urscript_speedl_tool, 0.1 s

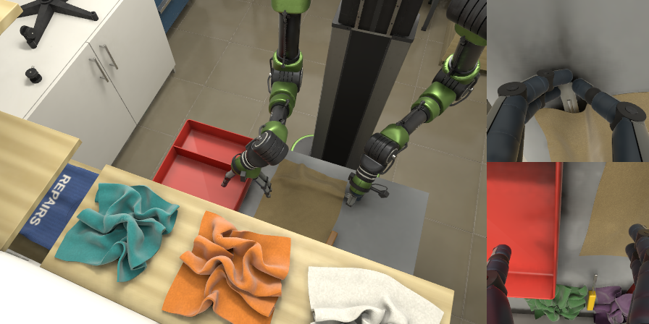R -72 1079 497, -5 99 -13, 98 3 -21, 126, tips 0 -75 146, 12 74 147, -12 74 147. L 287 1165 486, 1 100 0, -61 1 -79, 5, tips 0 13 144, 12 -4 143, -12 -14 147. Base. Camera 1183, -7 88 48, 100 8 0

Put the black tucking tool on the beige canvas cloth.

speedl(in_tool([0.000, 0.000, 0.000, 0.00, 0.00, 0.00]), a=5) # right
rq_move(0) # right
set_thumb([0.000, 0.000, 0.000]) # right
set_index([0.000, 0.000, 0.000]) # right
set_middle([0.000, 0.000, 0.000]) # right
speedl(in_tool([0.064, -0.047, 0.000, 0.06, 0.08, -0.15]), a=5) # left
rq_move(255) # left
set_thumb([0.000, 0.000, 0.000]) # left
set_index([0.000, 0.000, 0.000]) # left
set_middle([0.000, 0.000, 0.000]) # left
set_base([0.000, 0.000, 0.00])
